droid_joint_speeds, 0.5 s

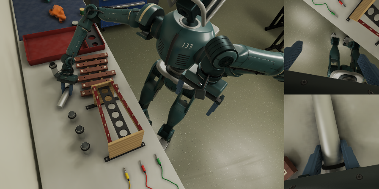R joints 78 67 -118 77 -62 24 -39, 506 -435 21, 43 24 -87, 49 -87 0, 35. L joints 152 42 -122 89 -47 105 -140, 401 249 523, 0 0 -100, 0 -100 0, 110. Torso joints 435. Base. Camera 820 317 1029, -50 -32 -80, -65 76 10

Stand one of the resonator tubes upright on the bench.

[0.47, -0.02, -0.16, 0.12, -0.41, 0.62, 0.37, 0.78, 0.00, 0.00, 0.00, 0.00, 0.00, 0.00, 0.00, 0.00, 0.001, 0.000, 0.000, 0.000]
